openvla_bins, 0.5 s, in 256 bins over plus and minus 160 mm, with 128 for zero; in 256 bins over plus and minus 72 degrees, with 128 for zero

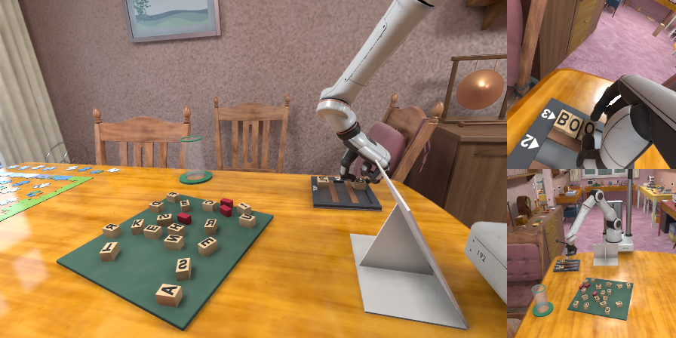R 352 46 813, -2 84 54, 98 12 -15, 16, tips 25 40 155, 25 91 157, 9 64 89, -14 61 79, -31 59 72. Base. Camera 376, -4 -94 -35

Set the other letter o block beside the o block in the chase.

129 133 131 127 130 125 2 128 128 128 128 128 128 128 128 128 128 128 128 128 128 128 128 128 128
